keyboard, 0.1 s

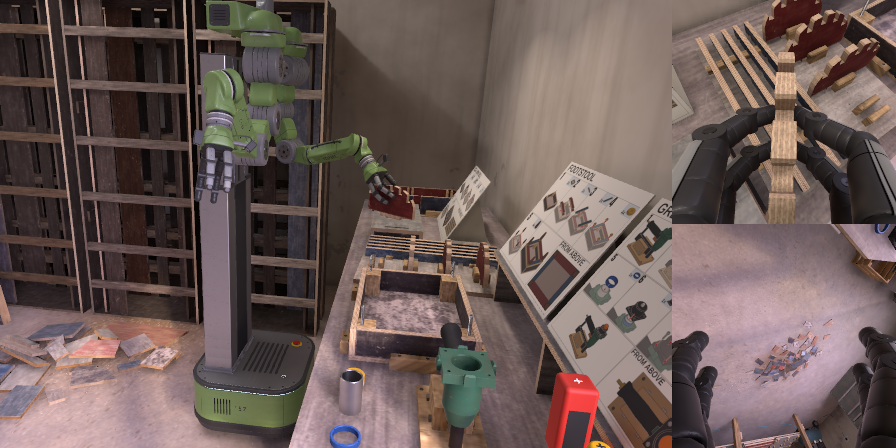R -271 234 1053, -3 91 -42, 41 -37 -83, 126, tips 18 -74 147, 18 74 147, -18 74 147, -18 -74 147. L 216 370 1677, 53 67 -52, -70 -1 -72, 7, tips 18 11 145, 18 -12 146, -18 -12 146, -18 11 146. Base. Camera 571, 1 27 96, 100 -4 0

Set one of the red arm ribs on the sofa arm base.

L> d4 w11 q4 x7
